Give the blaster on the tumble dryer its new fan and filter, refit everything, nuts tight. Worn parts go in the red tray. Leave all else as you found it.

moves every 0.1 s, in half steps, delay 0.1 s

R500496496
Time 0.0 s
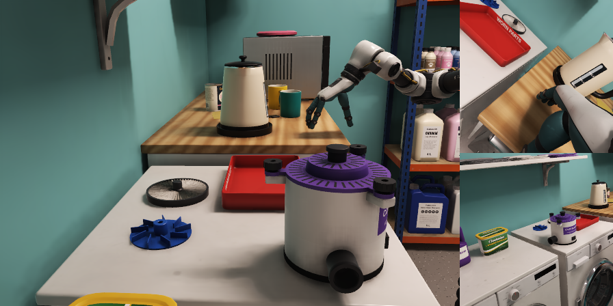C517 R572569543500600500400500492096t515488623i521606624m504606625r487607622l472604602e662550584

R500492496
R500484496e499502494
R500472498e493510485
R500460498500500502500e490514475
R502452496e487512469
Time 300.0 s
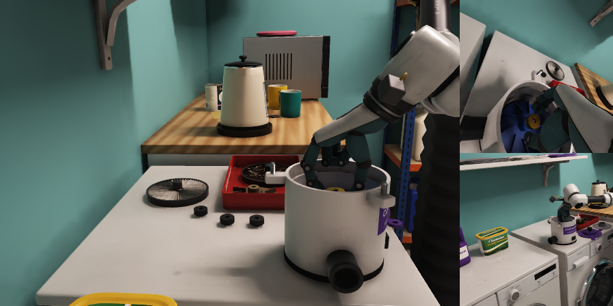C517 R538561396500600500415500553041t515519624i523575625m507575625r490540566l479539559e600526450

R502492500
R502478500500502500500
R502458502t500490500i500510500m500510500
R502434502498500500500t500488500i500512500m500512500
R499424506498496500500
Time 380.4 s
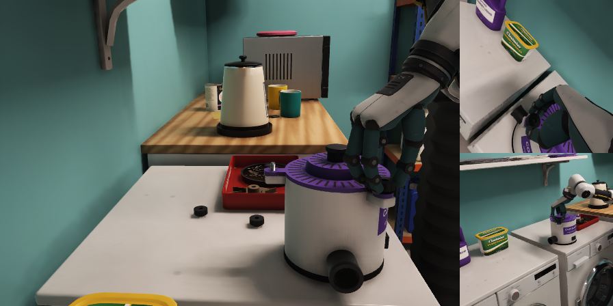C517 R548550374501600499400501499020t516528624i524563626m506564625r490543556l478541551e608522444

R504496502504606500500
R504496504502584500500t501510498i499493498m500495499
R506496505500550500500t500502500i500498500m500499500
R506496505500514500500t500499500i500502500m500502500
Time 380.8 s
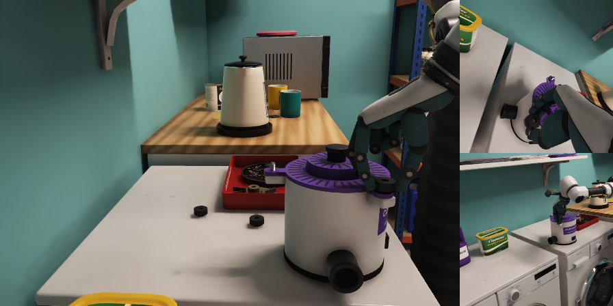C517 R548550374500600500416500554022t516527625i525563627m506564626r490543556l478541551e604506433

R506496503500468500500t500497500i499504500m500504500
R504496502500432500500t500494499i500509499m500507499r500499501l500500501
R504496502498404500500t499492500i499511499m500507500r500498504l500499504
R502496502498388500500t499496500i499508499r500499503l501497504
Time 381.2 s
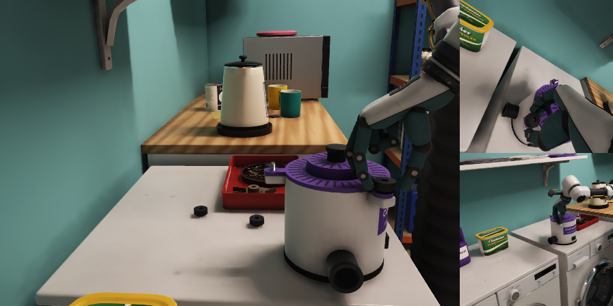C517 R548550374501600500402501521035t516522624i524572626m506571625r490542557l478541552e607517440

R502498502500380502500i499502499r500498506l500499504
R500498502500376502500i500498500r500499504l500500503
R502496500500376502500r500500504l500500503
R502494500498374502500r500500502
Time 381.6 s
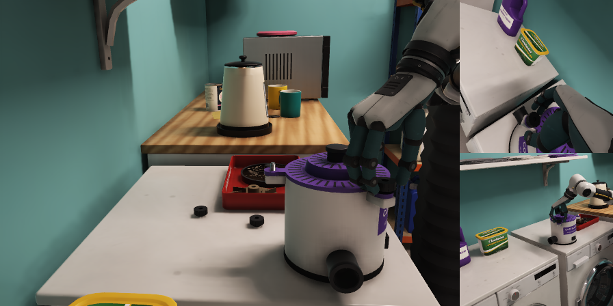C517 R548550374501600500417501444038t515520625i524574626m506573625r490541563l478540557e605529452

R502496500498374500500r500500502l501500502
R502496502500374500500r500500502
R502496502500374500500r500500502l501500501
R504496502498374500500t500506500i500494500m500495500
